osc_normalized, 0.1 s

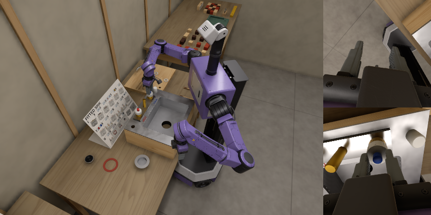R 411 -152 261, 0 0 -100, -57 -82 0, 32. L 340 399 327, 0 0 -100, 0 -100 0, 51. Base. Camera 540 917 1323, -13 -64 -76, -98 20 0

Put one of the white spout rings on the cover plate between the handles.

[0.004, -0.014, 0.062, 0.000, 0.000, 0.000, 0.32, 0.000, 0.000, 0.000, 0.000, 0.000, 0.000, -0.08, 0.000, 0.000, 0.000]
